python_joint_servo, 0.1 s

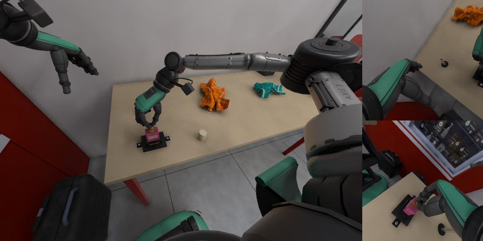R joints 112 51 -109 105 129 -56 -56, 448 -87 123, -2 2 -100, -9 100 3, 4, tips 15 36 124, 23 55 125, 6 56 125, -10 43 56, -22 41 51. L joints 98 37 -70 90 79 -75 18, 586 76 256, 0 0 -100, -82 57 0, 96, tips 15 12 123, 21 -106 124, 4 -106 125, -13 -107 122, -28 -104 102. Torso joints 228. Camera 139 -38 459, 60 -34 -72, -44 -90 6
right.servo_j([1.960, 0.892, -1.895, 1.829, 2.249, -0.972, -0.974])
right.gripper.move(0.004)
right.move_thumb(0.015, 0.036, 0.124)
right.move_index(0.023, 0.055, 0.125)
right.move_middle(0.006, 0.056, 0.125)
right.move_ring(-0.010, 0.043, 0.056)
right.move_little(-0.022, 0.041, 0.051)
left.servo_j([1.718, 0.649, -1.214, 1.578, 1.375, -1.316, 0.309])
left.gripper.move(0.096)
left.move_thumb(0.015, 0.012, 0.123)
left.move_index(0.021, -0.106, 0.124)
left.move_middle(0.004, -0.106, 0.125)
left.move_ring(-0.013, -0.107, 0.122)
left.move_little(-0.028, -0.104, 0.102)
torso.move(0.228)

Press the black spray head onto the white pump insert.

right.servo_j([1.965, 0.893, -1.890, 1.829, 2.251, -0.979, -0.970])
right.gripper.move(0.000)
right.move_thumb(0.016, 0.052, 0.118)
right.move_index(0.022, 0.047, 0.123)
right.move_middle(0.006, 0.048, 0.122)
right.move_ring(-0.011, 0.042, 0.056)
left.servo_j([1.718, 0.649, -1.214, 1.579, 1.375, -1.316, 0.309])
